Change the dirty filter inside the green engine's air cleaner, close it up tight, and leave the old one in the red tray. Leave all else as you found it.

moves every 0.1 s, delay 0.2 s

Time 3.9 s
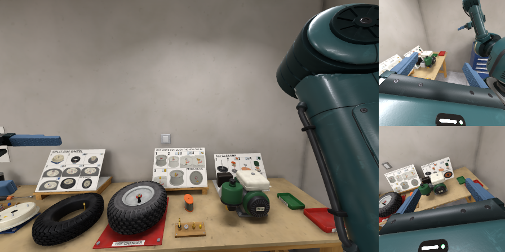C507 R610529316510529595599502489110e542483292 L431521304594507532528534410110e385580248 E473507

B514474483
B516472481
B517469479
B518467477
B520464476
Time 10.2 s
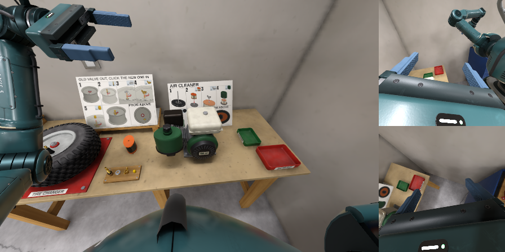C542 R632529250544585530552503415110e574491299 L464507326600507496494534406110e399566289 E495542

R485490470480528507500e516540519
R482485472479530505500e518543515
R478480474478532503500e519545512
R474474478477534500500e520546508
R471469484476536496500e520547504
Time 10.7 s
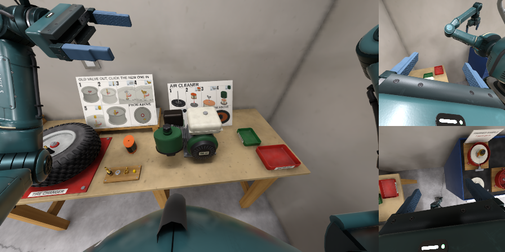C542 R624523236538590479509474404110e582513308 L464507326600507496494534406110e399566289 E495542

R467465491476536492500e521547500
R463463500475537488500
R460463509474536484500
R457464519472536480500
R454467529471535476500
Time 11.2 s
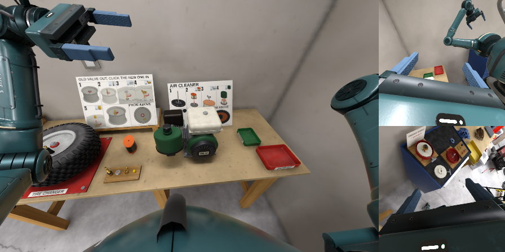C542 R603503234515558420439442447110e593538308 L464507326600507496494534406110e399566289 E495542

R453474539471533473500
R452482548469531469500
R452492556468529466500
R449505562466527462500e521531469
R441521568466527457500e519525470
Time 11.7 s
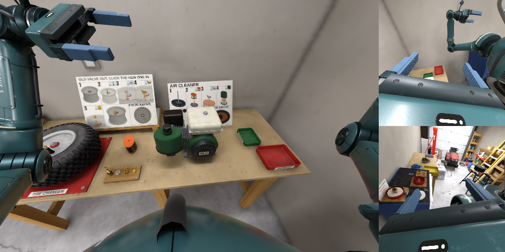C542 R578493257479507402404480519110e604559296 L464507326600507496494534406110e399566289 E495542

R434536564473528457500e515513477
R434543552486527462500
R440545540498524468500
R447546535506522471500
R455548534510521472500e502485505
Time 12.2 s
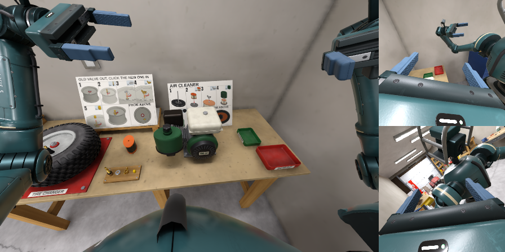C542 R549510284440502420430547554110e611564287 L464507326600507496494534406110e399566289 E495542

R464548534512520473500e503482505
R472548535513519474500e502482505
R481546537513518475500e501484505
R488544538514517476500e502483504
R494542539514517477500e501485504
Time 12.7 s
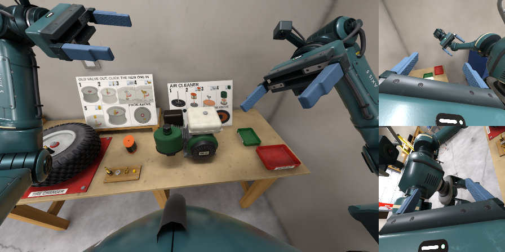C542 R530538305429552452486556581110e611557290 L464508326600507496494534406110e399566289 E495542

R500537539515516478500e501486503
R506533539515515479500e502485502
R510528537515514481500e501487502
R514524535514513482500e500489502
R516520533514511483500e502489500
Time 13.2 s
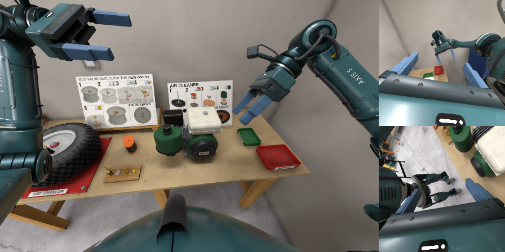C542 R532555323444581483524535590110e612549291 L464507326600507496494534406110e399566289 E495542

R517517532514510484500e502488500
R517512529513510486500e500492501
R518509526511509487500e500492501
R518508523510508488500e502492499
R517505521510507489500e502492499
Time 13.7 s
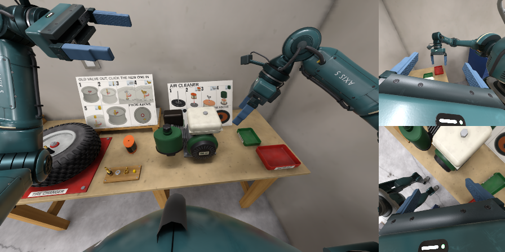C542 R541564341470594514549503587110e612544292 L464507326600507496494534406110e399566289 E495542

R515503519509506491500e500494500
R514502516507505492500e499495501
R512501513506504493500e502496499
R510501510505503495500e501497499
R507499507504503496500
